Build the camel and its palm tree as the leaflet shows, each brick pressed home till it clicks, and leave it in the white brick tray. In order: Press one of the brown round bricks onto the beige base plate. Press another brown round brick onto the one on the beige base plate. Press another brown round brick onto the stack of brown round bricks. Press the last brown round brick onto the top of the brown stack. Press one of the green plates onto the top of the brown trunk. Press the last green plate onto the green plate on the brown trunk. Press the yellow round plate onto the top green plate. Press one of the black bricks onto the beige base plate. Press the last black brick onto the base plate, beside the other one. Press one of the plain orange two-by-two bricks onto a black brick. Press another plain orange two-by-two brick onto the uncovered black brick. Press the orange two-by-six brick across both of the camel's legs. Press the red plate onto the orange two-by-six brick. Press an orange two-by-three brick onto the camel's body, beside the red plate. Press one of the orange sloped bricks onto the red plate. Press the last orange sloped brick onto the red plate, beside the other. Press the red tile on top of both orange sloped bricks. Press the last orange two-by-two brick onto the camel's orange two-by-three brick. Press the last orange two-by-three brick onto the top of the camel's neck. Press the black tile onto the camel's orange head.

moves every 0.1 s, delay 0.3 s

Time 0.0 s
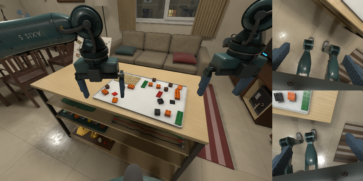C538 R564559318500600501600500500110e606491257 L470562320500600500600500500110e400520297 E499538

hold
L498500501
L494500502500499500500
L483500506500498500500
L469500511500497500500
L459500515500495500500
L454500517500495500500
L452501517500495500500
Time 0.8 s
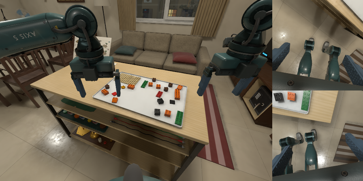C538 R564559318500600501600500500110e606491257 L465562322500600500600500502110e397521295 E499538

L451501517500494501500
L450500518500494501500e482502482
L451500518500495501500
L451500518500495500500
L452500517500494500500
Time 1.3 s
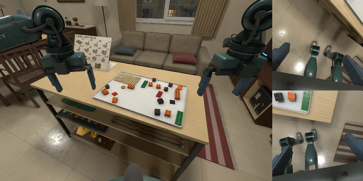C538 R564559318500600501600500500110e606491257 L440562332500600500599500512110e385525286 E499538

L453500517500494501500
L457500515500495501500
L468500511
L482500507501498500500
L492500503
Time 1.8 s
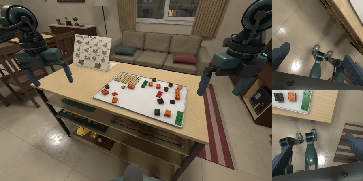C538 R564559318500600501600500500110e606491257 L414562342500600500598500522110e378527280 E499538

hold
hold
hold
hold
B500500499
B502500494
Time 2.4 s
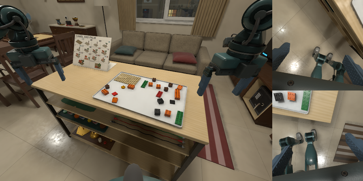C538 R564559318500600501600500500110e606491257 L407562345500600500597500524110e377528279 E499538

B505501485
B508501474
B511501464
B514502455
B516502446
B519502438
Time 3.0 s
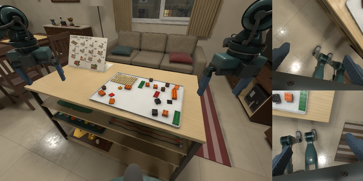C538 R564559318500600501600500500110e607491256 L407562345500600500597499524110e378528281 E499538

B521502432
B522502428
B523502424
B524502421
B525502420
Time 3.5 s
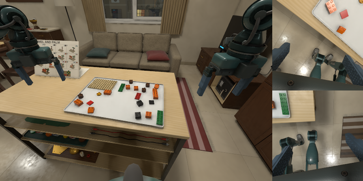C538 R564559318500600501600500500110e606491257 L407562345500600500597500524110e377528279 E499538

B525502419
B524502421
B523502424
B521502430
B520502434
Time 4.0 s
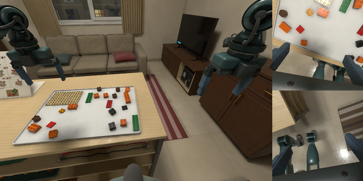C538 R564559318500600501600500500110e607491255 L407562345500600500597500524110e379528283 E499538

B517502442
B515502449
B513501458
L500500500500500500500 B510501467
B507501477
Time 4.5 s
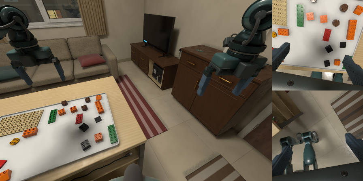C538 R564559318500600501600500500110e606491257 L407562345500600500597500524110e377528279 E499538

B504501488
hold
hold
hold
hold
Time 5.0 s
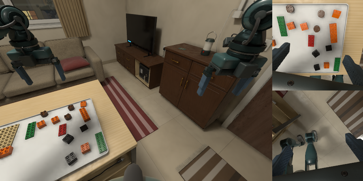C538 R564559318500600501600500500110e606491257 L407562345500600500597500524110e377528279 E499538

hold
E501500
E517502
E546504
E578507
E600509
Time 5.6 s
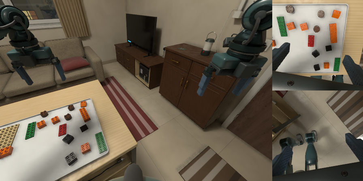C538 R565559318500600501600500500110e606491257 L408562345500600500597500524110e377528279 E499538

E602509
E583508
E551505
hold
hold
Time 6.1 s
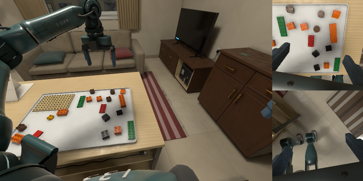C540 R596558281500600501591500458110e608490208 L465561371500600500598500481110e410527324 E524540

hold
hold
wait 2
L500503500500500500460
L500507500500499500460
L500517501500497500460
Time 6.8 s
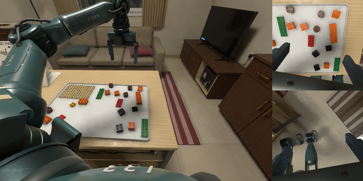C541 R602558268500600501585500447110e605489194 L483561374500600500595500469110e423526334 E531541

L500528502500496500460
L500539503500495500460
L500545503500494500460
L499547502500494500467
L499546502500494500500
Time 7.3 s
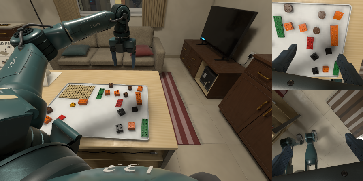C541 R602558268500600501585500447110e605489194 L484570375500600500596500473079e422529334 E531541

L500547502500494500500
L500547503501494500500
L500541502501494500500e503510502
L500532502500495500500
L500520502500497499500
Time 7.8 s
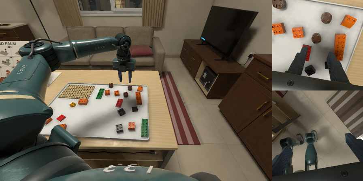C541 R602558268500600501585500447110e605489194 L484598376500600500599500486041e421540335 E531541

L500511501
hold
hold
hold
hold
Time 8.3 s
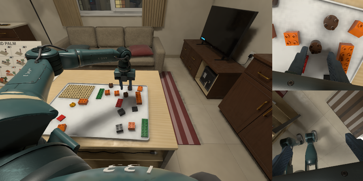C541 R602558268500600501585500447110e605489194 L484608377501600500600499491041e422543335 E531541

L498508497500499501500
L496516495
L497521496
L499521499
L500517500
L500511500
L500505500
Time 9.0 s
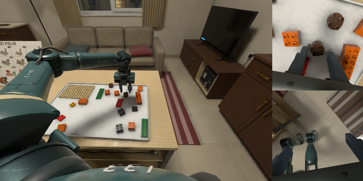C541 R602558268500600501585500447110e605489194 L483614376500600500600500492041e421544335 E531541

L500502500501500500460
hold
hold
hold
L500499500
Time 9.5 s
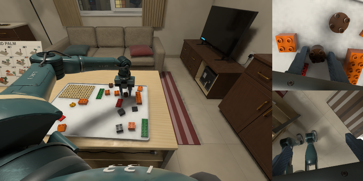C541 R602558268500600501585500447110e605489194 L483619376500600500600500492038e422546335 E531541

L500491500
L499483501
L492477502499496500500
L481476504499491500500
L466484508500483500500
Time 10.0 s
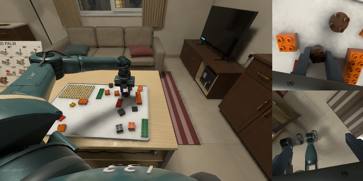C541 R602558268500600501585500447110e605489194 L483618375500600501600500492030e421546335 E531541

L452494512500477500500
L443500514500473500500
L440501514500471500500
L439501514500470500500
L439501514500471501500
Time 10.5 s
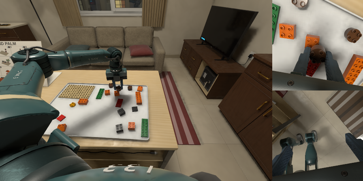C541 R602558268500600501585500447110e605489194 L469609379500600500599500515030e412543331 E531541

L439501514500471501500
L440501514500471500500
L445505513501473500500e492498494
L452509511501477501500e497500497
L468508508501485501500e500501501
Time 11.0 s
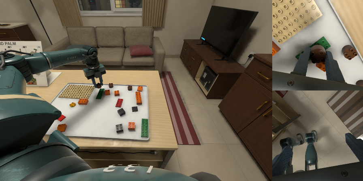C541 R602558268500600501585500447110e605489194 L436609388500600499576500565030e401543323 E531541

L483506504500492500500
hold
L499501501
hold
hold
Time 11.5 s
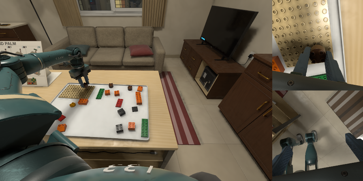C541 R602558268500600501585500447110e605489194 L415613393501600500548500587030e399543321 E531541

L501503500
L501506501
L501508501
L501508501
L500507500
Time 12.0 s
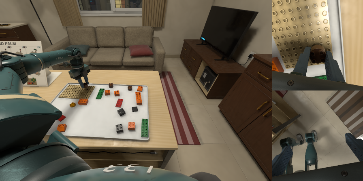C541 R602558268500600501585500447110e605489194 L415613394501600500548500588030e399543322 E531541

L500506500
L500508500
L500510500
L500513500
L500513500
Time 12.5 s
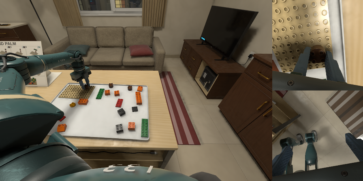C541 R602558268500600501585500447110e605489194 L415617394501600500548500588030e400544323 E531541

L500514500
hold
hold
L500508500
L500503500499500501510
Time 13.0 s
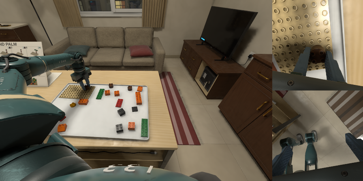C540 R602558268500600501585501447110e605489195 L415618395501600501548499588030e401545324 E531541

L500502500
hold
hold
L500497500
L500491500
L501484500
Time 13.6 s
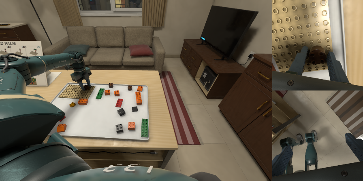C541 R602558268500600501585500447110e605489194 L415618394500600500548500588040e401545323 E531541

L508482500
L516484500500499499500
L531491500500497499500
L544497500500495500500
L552500501500495500500
